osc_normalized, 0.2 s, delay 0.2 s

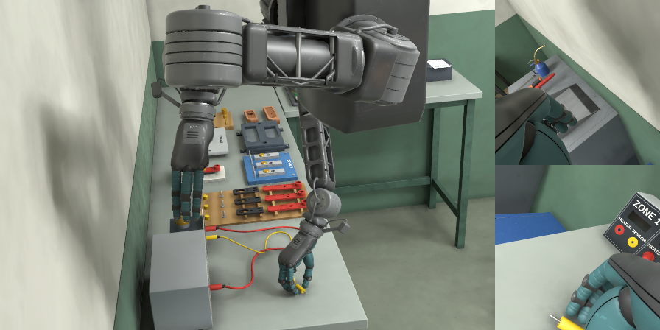R 60 -193 15, -2 5 -100, 95 31 0, 20, tips 15 29 124, 24 64 126, 6 64 125, -10 40 66. L 352 102 481, 7 -13 -99, -31 -94 11, 96, tips 15 12 123, 21 -106 124, 4 -106 125, -13 -107 122. Base. Camera 464 1209 1050, -19 -89 -42, -97 24 -7

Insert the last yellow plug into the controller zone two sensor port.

[0.000, 0.000, 0.000, 0.000, 0.000, 0.000, 0.88, 0.001, 0.019, 0.000, 0.000, -0.027, 0.000, 0.000, -0.021, -0.003, 0.000, 0.000, 0.000, 0.000, 0.000, 0.000, 0.000, 0.000, 0.000, -1.00, 0.000, 0.000, 0.000, 0.000, 0.000, 0.000, 0.000, 0.000, 0.000, 0.000, 0.000, 0.000, 0.000, 0.000, 0.000]
